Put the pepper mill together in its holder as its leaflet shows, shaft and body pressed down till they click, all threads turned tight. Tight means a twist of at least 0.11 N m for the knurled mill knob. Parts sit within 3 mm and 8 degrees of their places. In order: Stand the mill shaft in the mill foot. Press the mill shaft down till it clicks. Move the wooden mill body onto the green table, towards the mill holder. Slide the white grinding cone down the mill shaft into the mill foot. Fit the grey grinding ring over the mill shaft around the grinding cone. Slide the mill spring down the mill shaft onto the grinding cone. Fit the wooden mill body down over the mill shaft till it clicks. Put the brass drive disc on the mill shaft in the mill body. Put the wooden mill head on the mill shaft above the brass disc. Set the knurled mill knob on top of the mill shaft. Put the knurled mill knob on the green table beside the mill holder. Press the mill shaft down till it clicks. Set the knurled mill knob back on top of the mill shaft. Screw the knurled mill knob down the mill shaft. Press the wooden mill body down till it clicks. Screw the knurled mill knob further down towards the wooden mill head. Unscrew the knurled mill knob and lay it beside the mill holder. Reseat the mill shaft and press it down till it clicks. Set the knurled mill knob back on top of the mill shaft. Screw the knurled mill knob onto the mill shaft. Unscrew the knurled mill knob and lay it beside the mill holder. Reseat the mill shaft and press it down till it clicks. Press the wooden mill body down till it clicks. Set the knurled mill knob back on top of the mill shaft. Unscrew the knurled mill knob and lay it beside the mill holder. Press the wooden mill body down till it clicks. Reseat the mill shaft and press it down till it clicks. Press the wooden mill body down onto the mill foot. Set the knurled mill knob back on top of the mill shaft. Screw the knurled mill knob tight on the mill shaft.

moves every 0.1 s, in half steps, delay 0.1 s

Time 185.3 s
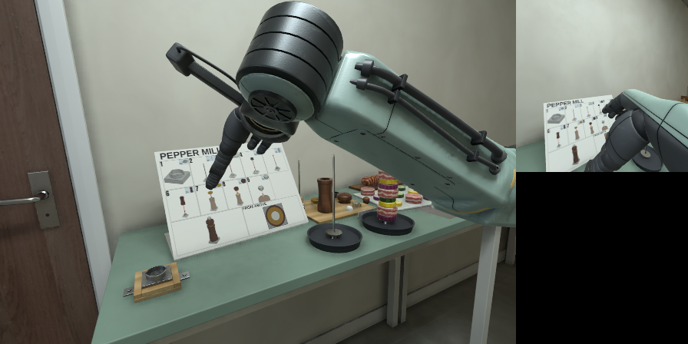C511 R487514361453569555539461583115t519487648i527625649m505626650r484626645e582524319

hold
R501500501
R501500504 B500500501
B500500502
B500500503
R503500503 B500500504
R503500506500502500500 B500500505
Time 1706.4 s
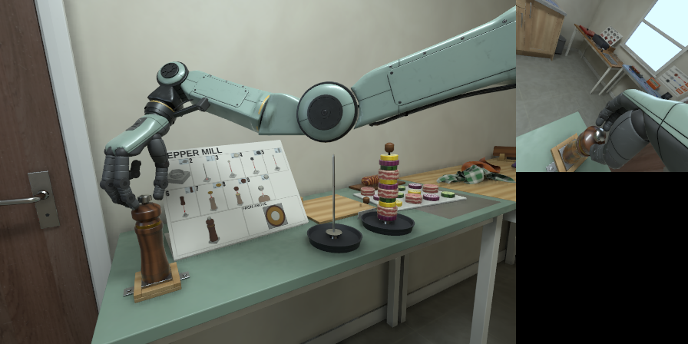C511 R440532372500600500440500420037t519528649i531584650m508584650r487548580e532497367

R500500500500500500500
R500500500
hold
hold
R500500500
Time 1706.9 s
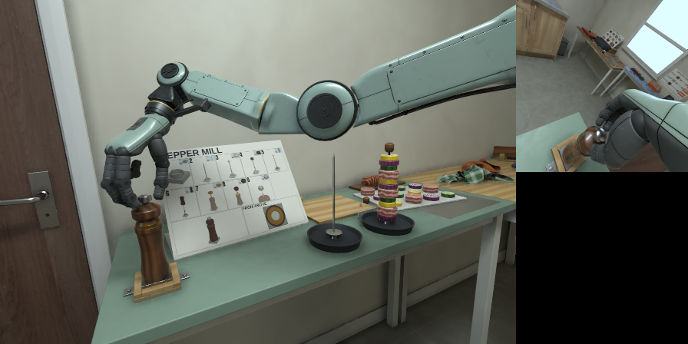C511 R441532372500600500440500420037t519528649i531584650m508584650r487548580e532497367

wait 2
Rt500502500i500496500m500497500
Rt500501500i500498500m500498500
Rt500503499i500498499m500498499r500501498
Rt500501500i500498500m500498500r500501500
Rm500499500
Rt500501500i500498500m500499500r500500499
Rt500499500i500499500m500499500r500499500
Rt500502500
Ri500499500m500499500r500500499
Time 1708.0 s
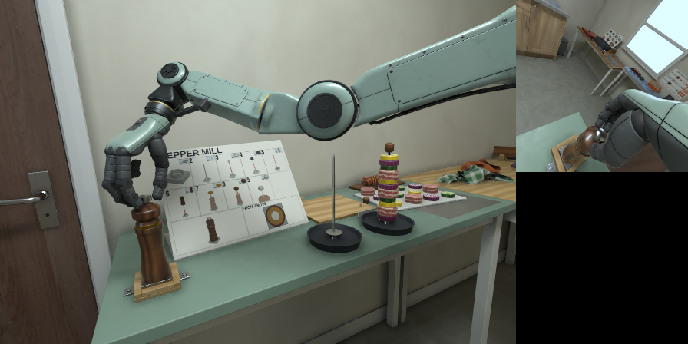C511 R441532371500600500440500420030t520531648i531579650m508580650r487548579e532497367

Rr500501498
Ri500501500r500500501
Ri500501500
hold
hold
Rt500502500i500499500m500498500
Rt500501500m500499500r500500499
Rt499500500r500501500
Rt499500500i500499500m500499500
Rt500501500r500500499
Rr500499500
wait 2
Rt500501500i500498500m500499500
Ri500499500r500501499
Rt500499500r500501500
Rt500501500i500499500
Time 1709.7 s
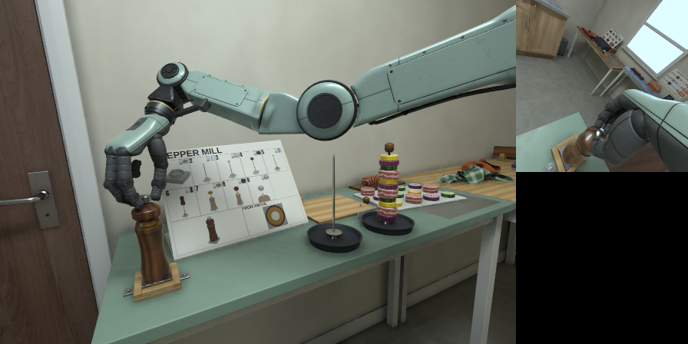C511 R441532371500600500440500420022t520535648i531576650m508576650r487549579e532497367

Rm500499500r500500499
Rt500499500r500499500
Rt500501500i500501500m500500499
Rm500501500r500500501
Rm500501500
Ri500498500m500498501
Ri500499500m500499500
Rt500499500
Rt500501500i500499500m500499500
Rm500499500r500500499
Rr500500498
Ri500499500
Rm500499500
hold
Rt500501500
hold
hold
hold
Ri500499500
hold
hold
hold
Rt500502499i500498499m500498499r500500499
Rt500503499
Rr500500498
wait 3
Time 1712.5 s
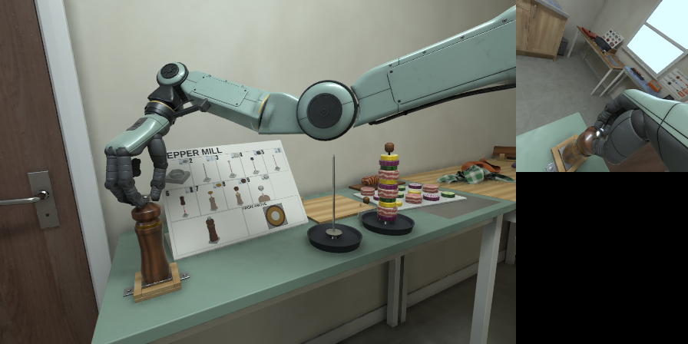C511 R441532371500600500440500420018t520537648i531574650m508574650r487549576e532497367

Rt500504500i499498500m500498500r500501499
Rt500505499i499497499r500501498
R500498500m500497499r500501497
Rt500505499r500501497
hold
R500498500
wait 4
R500496500
hold
hold
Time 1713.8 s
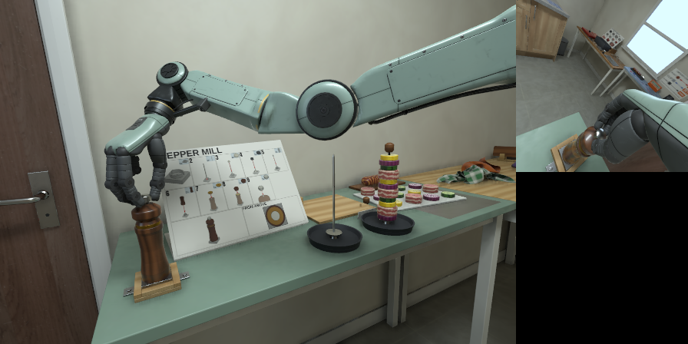C511 R440532372500600500440500420018t520537649i531574650m508574650r487550572e531497367

R501496502t500507498i500497499m500497499r500500499
Rt501509498i500496499m500496499r500501497
R500494500
Rr500501497
Ri499495499
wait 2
Rt501513496i499493498m499493497
R502494499t502520494i498490497m499490496
R502492499t502520493m499490495
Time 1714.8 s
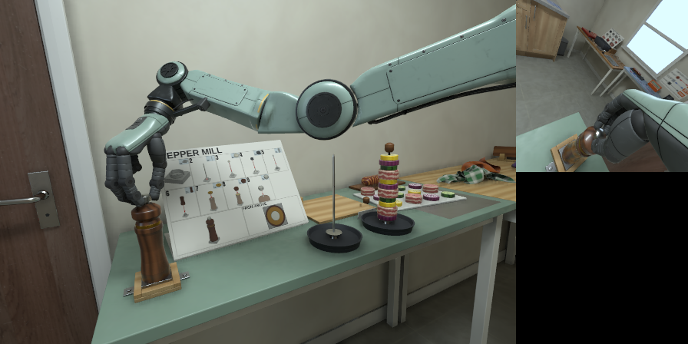C511 R440532372500600500440500420017t520538649i531573650m508573650r487551568e531497367

Rt502521493i498489496m499489495
R501490502500502500500
R503488500500506500500
R503490500500520500500
R502492499500536500500
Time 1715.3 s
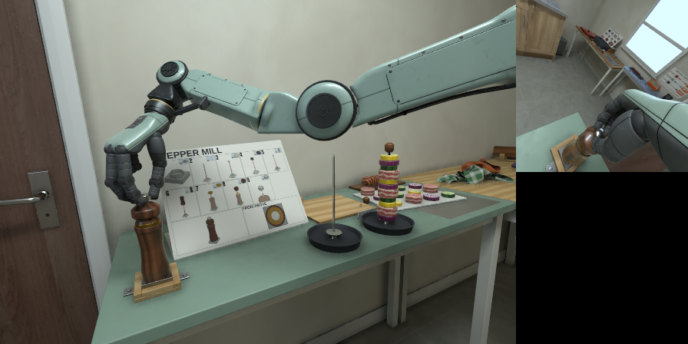C511 R440531372500600500438500422015t520539648i531573650m507572650r487551568e532497367

R502494499500548500500
R502494499500558500500
R503494497500564500500
R503494497502570499500
R502494499502576499500
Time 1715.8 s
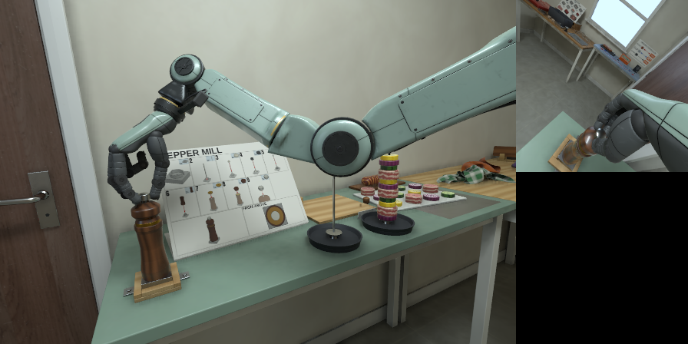C511 R441531372500600499406500466015t520539648i531573650m507572650r487551568e538517359

R500494497503566500500
R502494499503550500500
R502494499502528499500
R500494500502510499500
hold
